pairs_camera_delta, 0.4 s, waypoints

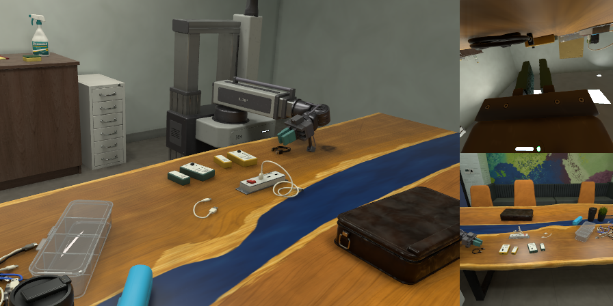R 191 -51 1639, -79 49 -36, 55 31 -78, 14. Base. Camera 545, 6 -94 -33

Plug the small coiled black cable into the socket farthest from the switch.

position x=-2 y=+29 z=+10 | base forward=+0 left=+0 turn_left=+0.0
